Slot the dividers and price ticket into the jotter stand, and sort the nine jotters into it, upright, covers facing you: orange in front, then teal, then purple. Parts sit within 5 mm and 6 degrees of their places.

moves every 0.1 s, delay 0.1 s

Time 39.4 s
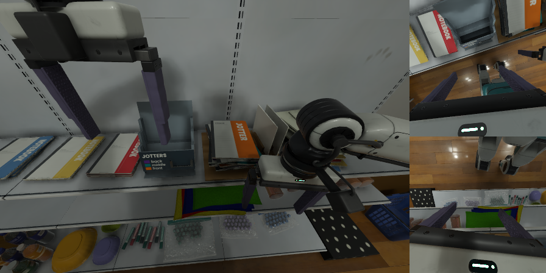C539 R543595292500600500401500511128e615538271 L464540299500600500599500490128e396486269 E506539

hold
R500497500 L500497500
R500491500e500491500 L500491500e500491500
R500486500e500485500 L500486500e500484500
R500486500e500485500 L500486500e499484500
R500493500e500492500 L500492500e499492500
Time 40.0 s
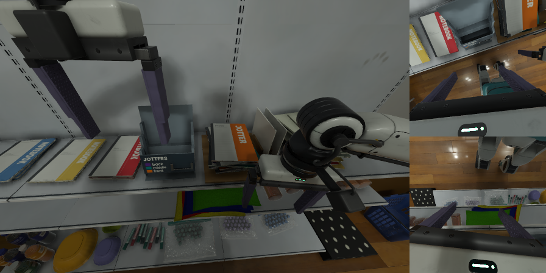C539 R543595292500600500401500510128e614538271 L464540299500600500599500489128e397486269 E506539

R500498500
hold
hold
hold
R503497502500505502500
R507493504501510505500
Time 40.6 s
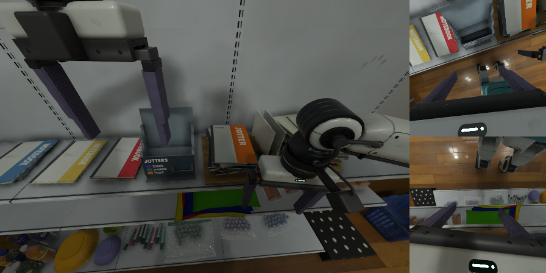C539 R543595292500600500401500511128e615538270 L464540299500600500599500490128e397486269 E506539

R512488507501517508500
R516484509501522510500
R518482511501526512500
R519482512501527513500
R520481512502527513500
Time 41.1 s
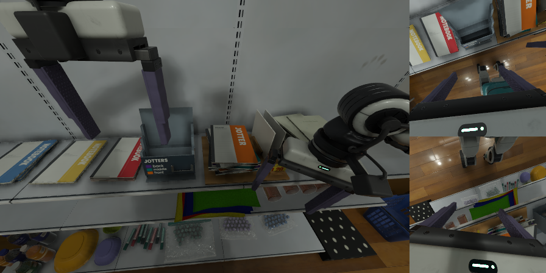C539 R550588296485599504411484543128e625537258 L464540299500600500599500490128e396486269 E506539

R519481511502528512500
R519481511501528512500
R519481512501527513500
R519481512502527513500
R520481511502527512500
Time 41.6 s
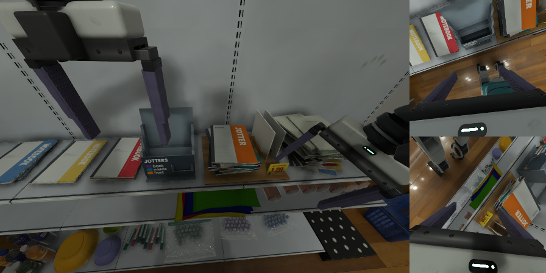C539 R561578303467592520451465580128e633537238 L464540299500600500599500490128e396486269 E506539

R519482511501527512500
R519482512501527513500
R519481512502528513500
R520481511502528512500
R519481511502527512500
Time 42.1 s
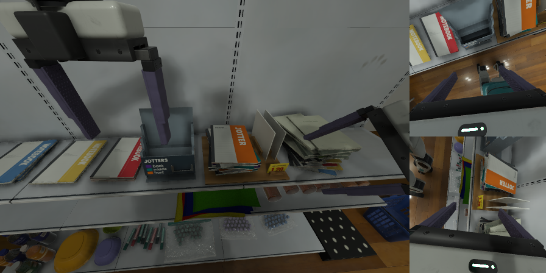C539 R571568309462583542507457590128e635537221 L464540299500600500599500490128e396486269 E506539

R519481512502527513500
R519481512502527513500
R519481511501527513500
R519481511501528513500
R520481512502528512500
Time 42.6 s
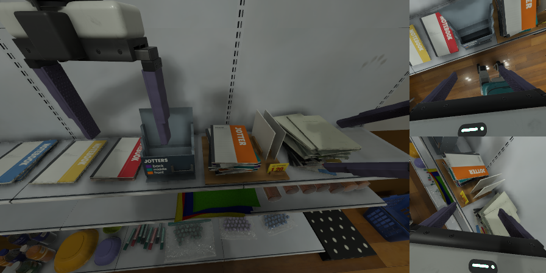C539 R582557315471573562560463571128e635536213 L464540299500600500599500490128e396486269 E506539

R519481512502527512500
R519481512502527513500
R520481512501528513500
R519481511501528513500
R518482511502527512500
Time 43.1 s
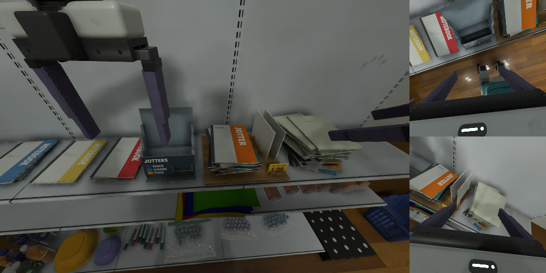C539 R593547321490566574594481529128e636536215 L464540299500600500599500490128e397486269 E506539

R517483510502524511500e498495520
R513488508501518508500e498494517
R508492505501512505500
R504496502500506503500
R502499501500502501500
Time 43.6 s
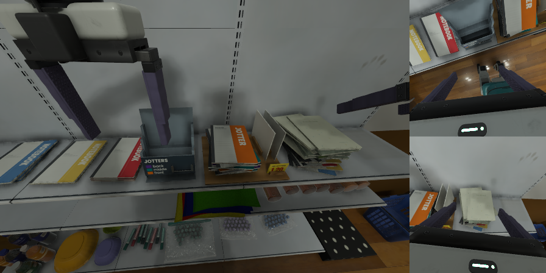C539 R601539326509564576599499489128e635534225 L464540299500600500599500490128e397486269 E506539

R500500500
hold
hold
hold
B497500500
B487500500
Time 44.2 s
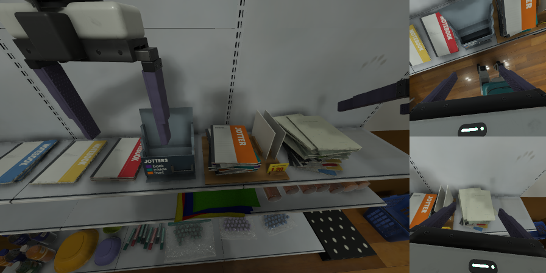C539 R601539326509564576599499489128e635534225 L464540299500600500599500490128e396486269 E506539

B472500500
B458500499
B449500499
B443500499
B440500500
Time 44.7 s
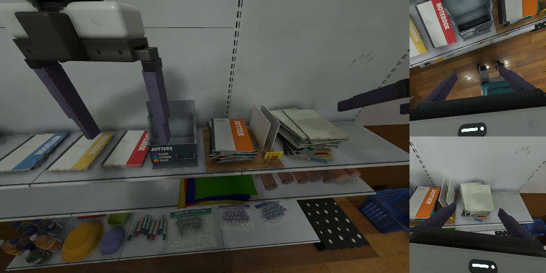C539 R601539326509564576599499489128e635534225 L464540299500600500599500490128e397486269 E506539

B441500500
B447500499
B456500499
B467500500
B481500500
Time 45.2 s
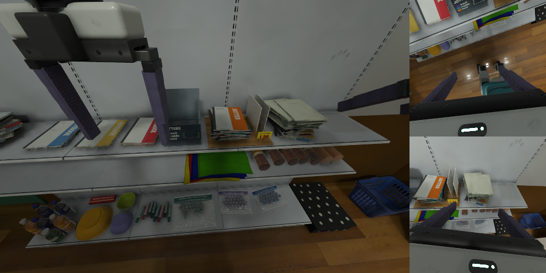C539 R601539326509564576599499489128e635534225 L464540299500600501599500490128e397486269 E506539

B494500501
B501500507
B502500518
B500500529
R499499499 L498500498 B499500538
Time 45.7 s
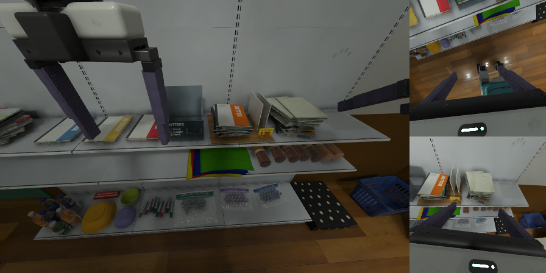C539 R601539326509564576599499489128e635534224 L464540299500600500599500490128e396486268 E506539

R499499500 B499500547
R499500502 B500500555
B500500563
B500500569
B499500573
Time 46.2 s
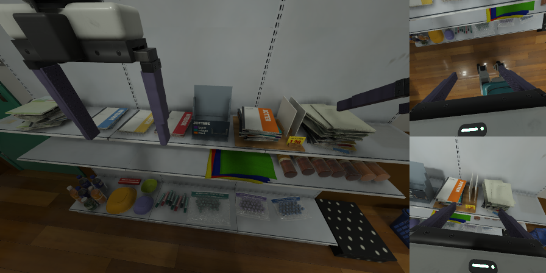C539 R600539327509564576599499489128e635534225 L464540299500600500599500490128e396486269 E506539

B499500576
B500500579
R499500500 B501500580
L499500500 B500500579
B500500576
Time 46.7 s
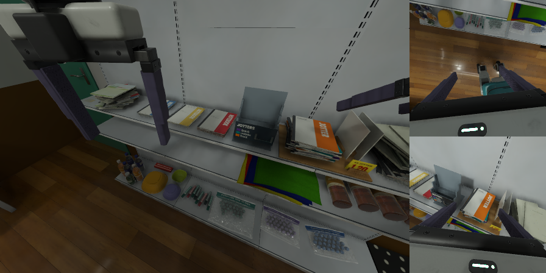C539 R600539327509564576599499489128e635534225 L464540299500600500599500490128e396486269 E506539

B500500572
B500500568
R501500500 L501500501 B500500562
B500500554
B500500546
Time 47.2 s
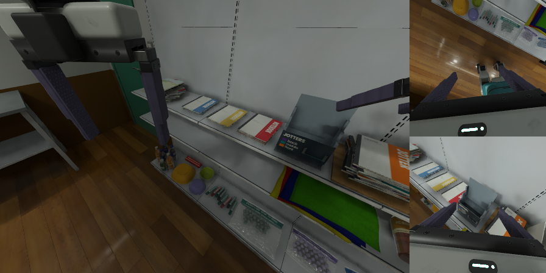C539 R600539327509564576599499489128e635534225 L464540299500600500599500490128e396486269 E506539

R501500499 B500500537
L501500500 B500500527
B500500517
R501500499
L501500500
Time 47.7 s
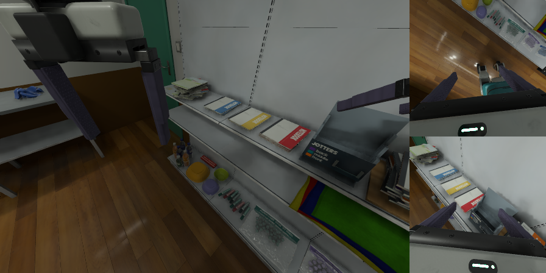C539 R601539326509564576599499489128e635534225 L464540299500600500599500490128e396486269 E506539

hold
hold
hold
hold
B507500499
B520500498
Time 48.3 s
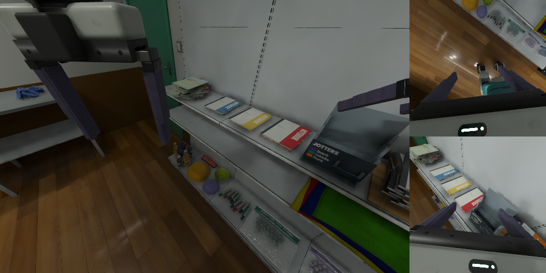C539 R601539326509564576599499489128e635534225 L464540299500600500599500490128e396486269 E506539

B535500497
B546500497
B554500496
B559500495
B561499495
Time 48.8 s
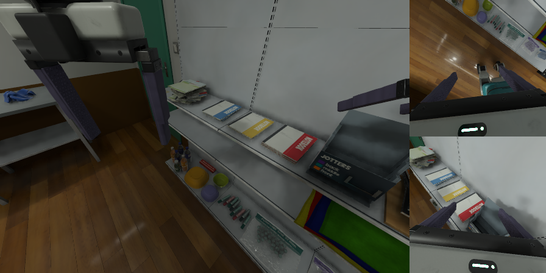C539 R601539326509564576599499489128e635534225 L464540299500600501599500490128e396486269 E506539

B559499495
B553500495
B544500496
B532500498
B518500499
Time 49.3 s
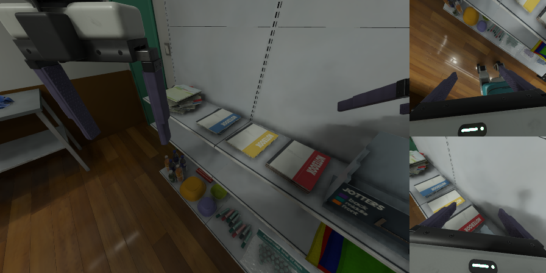C539 R601539326509564576599499489128e635534224 L464540299500600500599500490128e396486268 E506539

B506500498
B501500490
B502500479
R501500500 L501500501 B506500466
B509500455
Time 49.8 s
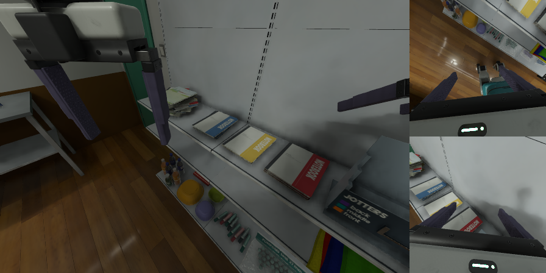C539 R601539326509564576599499489128e635534225 L464540299500600500599500490128e397486269 E506539

R501501500 B511499445
R501500499 L501500500 B512499436
B513499430
B513499426
R500500500 B514499425
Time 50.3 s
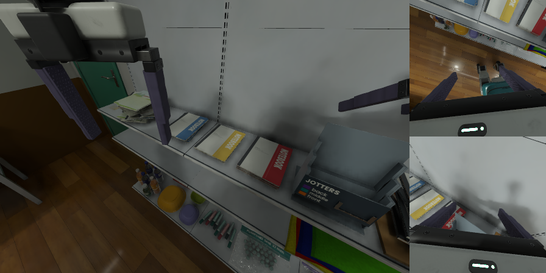C539 R601539326509564576599499489128e635534224 L464540299500600500599500490128e397486269 E506539

B514500425
B513500427
B512499431
B511499437
B510499446
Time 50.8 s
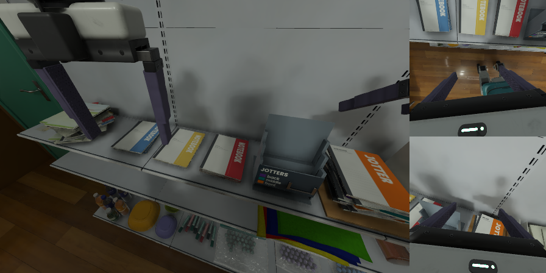C539 R601539326509564576599499489128e635534224 L464540299500600500599500490128e397486269 E506539

B508499456
R499500500 B506500467
R499500500 L499500499 B503500480
R499500501 B501500492
R499500501
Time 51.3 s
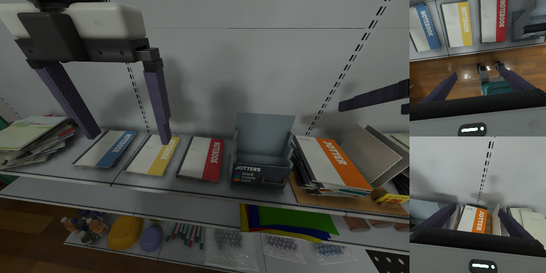C539 R601539326509564576599500489128e635534224 L464540299500600500599500490128e397486269 E506539

hold
hold
R500500500
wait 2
R500500500 E491499
E467497
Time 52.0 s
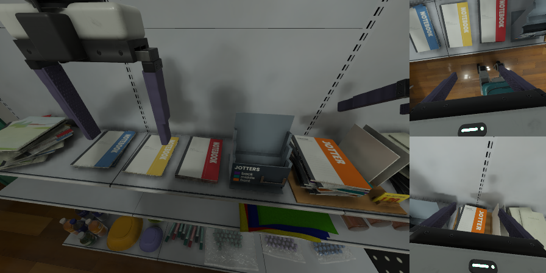C539 R601539326509564576599499489128e635534225 L464540299500600500599500490128e396486269 E506539

E435495
E407493
E394492
E402492
E430494
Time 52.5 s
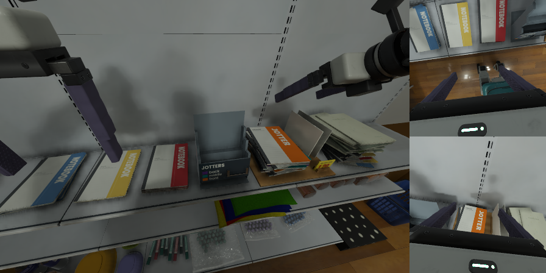C538 R562539355483564575597499523128e629535271 L443540283500600500597500524128e389486232 E486537

hold
hold
hold
hold
hold
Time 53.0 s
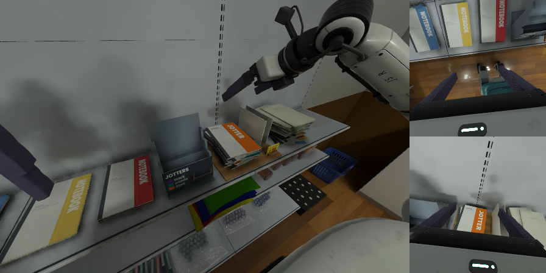C537 R530540366465564568589499546128e614535301 L431541268500600500589500547128e391487205 E472536

hold
R501501501500500500460
R507507506500500500460
R515514512500500500460
R524523520
R532530526500500499460
R535533529501501499460
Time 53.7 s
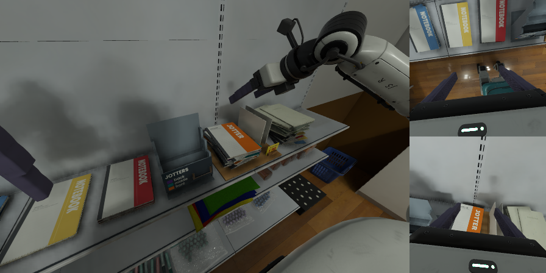C537 R536546371465564568589499546091e619537295 L431541268500600500589500546128e391487205 E472536

R534532528501501499460
R527525522501500499462
R518516515
R509508507
hold
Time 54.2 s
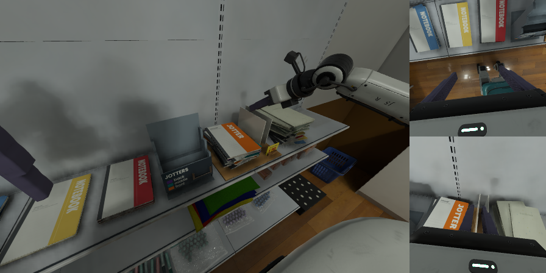C537 R551561384467564569589497546022e624538286 L431541268500600500589500547128e391487205 E472536

hold
hold
R500500500
R500501500
R499507502
R498513504
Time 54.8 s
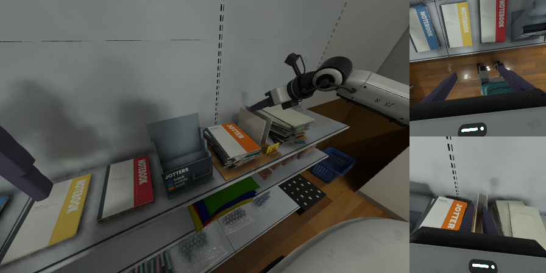C537 R552561385467564569589497545022e624538285 L431541268500600500589500547128e391487205 E472536

R498516504
R498515503
R499514502
R499511501500500500478
R500506501
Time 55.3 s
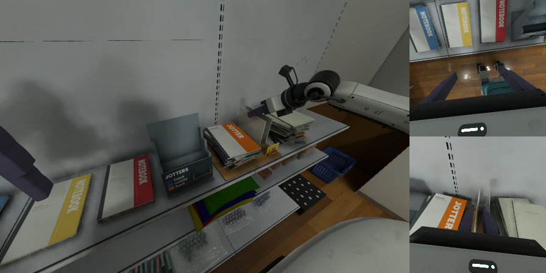C537 R551570387467564569589497545022e624538286 L431541268500600500589500547128e391487205 E472536

hold
hold
hold
hold
R499499500
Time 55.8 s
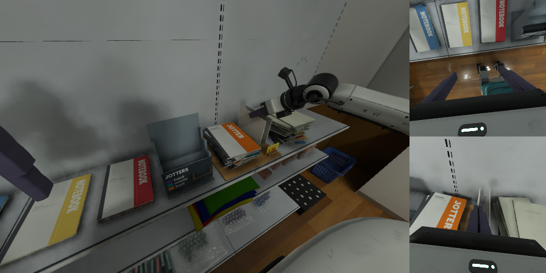C537 R551570387467564569589497545002e624538286 L431541268500600500589500547128e391487205 E472536

R500491500499500501500
R501482500499500502500
R501475498499498502500
R499471494499495502500
R494464485498488501500
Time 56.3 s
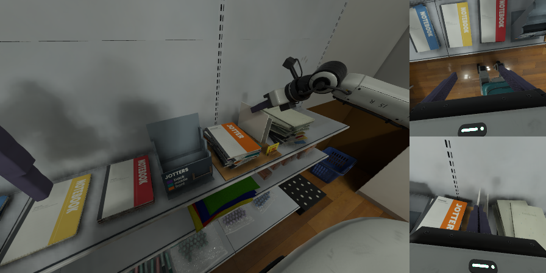C537 R551562386464565567588500547002e624538286 L431541268500600500589500547128e391487205 E472536

R487459475498481501500
R480458467497477501500
R474461462497474501500
R467469459496472502500
R462477456495471502500
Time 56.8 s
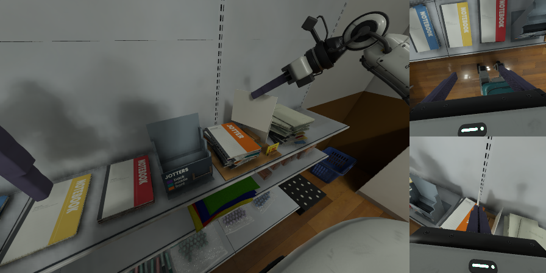C537 R541541370440566545563505577002e622537290 L431541268500600500589500547128e391487205 E472536

R457484456495471502500
R455488457495472502500e481495525
R452493459494472502500e477493527
R451496462495472502500
R449500468496472503500
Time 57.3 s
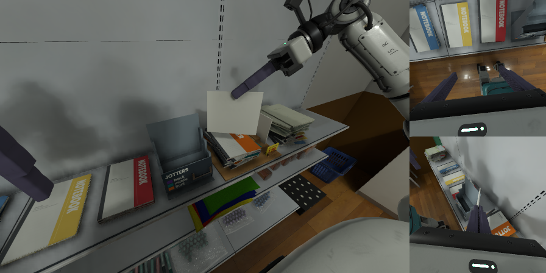C537 R517534347425566501514515598002e613535303 L431541268500600500589500547128e391487205 E472536

R448503474496473503500
R447508479497475502500
R448512483498477502500
R454513488498481502500
R462514493498485502500
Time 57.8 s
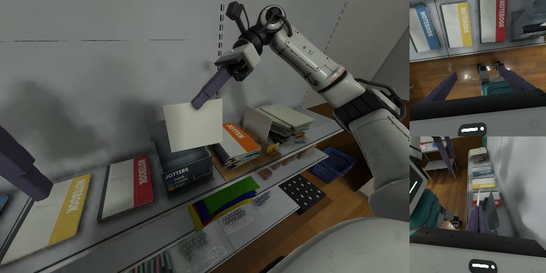C537 R489538334432562461466520592002e590535321 L431541268500600500589500547128e392487205 E472536

R476513499499492502500
R489513504500497501500
R497507504
hold
hold
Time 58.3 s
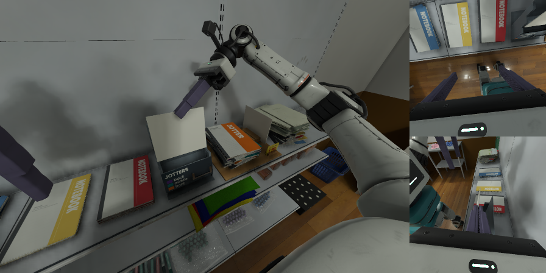C537 R480543334436560453456521587002e577537326 L431541268500600500589500546128e391487205 E472536

hold
hold
R501503504499501501500
R501506507499501502500
R501507506
R500506503
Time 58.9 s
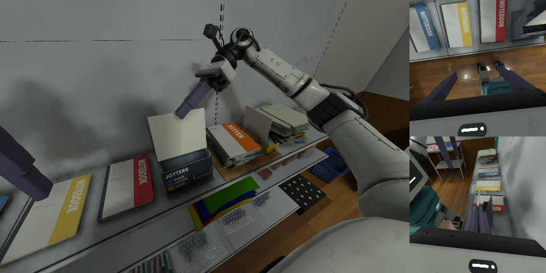C537 R480545336434559453456521588002e578538326 L431541268500600500589500547128e391487205 E472536

R499506501
R500506501501501500500
R501505501
R501503502502501499500
R499503501503500497500
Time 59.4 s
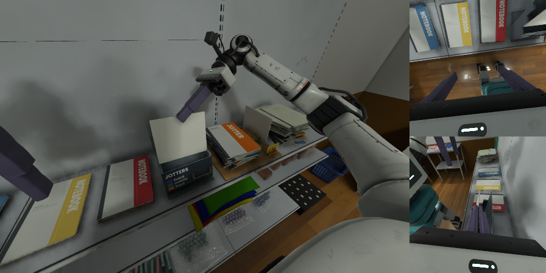C537 R480548336434559453456521587002e578540326 L431541268500600500589500547128e391487205 E472536

R497504500503500497500
R498506498503500497500
R499506498
R500504499
hold
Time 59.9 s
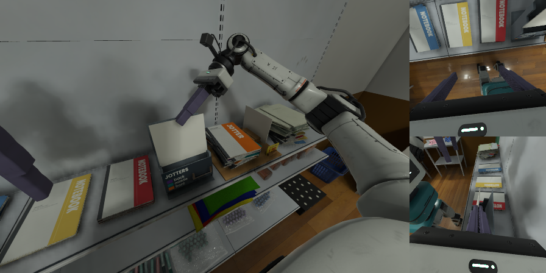C537 R480550335437563454456521588002e577539326 L431541268500600500589500547128e391487205 E472536

hold
R500508499e505500500
R501517497e509503497
R502524496
R503527496
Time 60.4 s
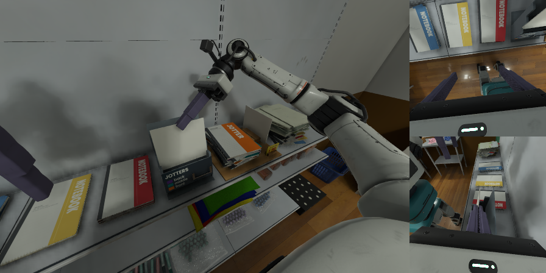C537 R480554334437563454456521588002e579540326 L431541268500600500589500546128e391487205 E472536

R503527495
R502525496
R502519497
R501512498
R500506499
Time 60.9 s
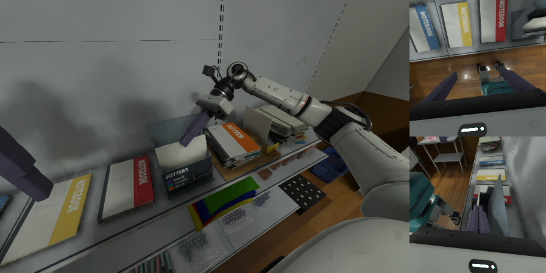C537 R481567331437563454456520588002e584546323 L431541268500600500589500547128e391487205 E472536

R500502500
hold
hold
R500500501500500500510
hold
hold
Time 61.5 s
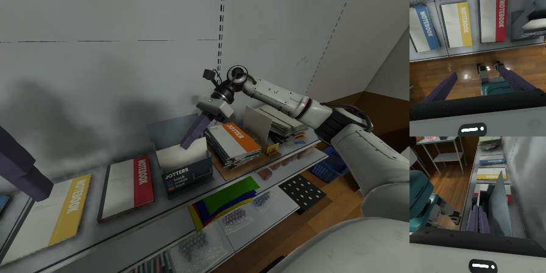C537 R481569331437563454456521588002e585547323 L431541268500600500589500547128e391487205 E472536

hold
R501495501
R503485503
R510480507501504499510
R522480511502510499500
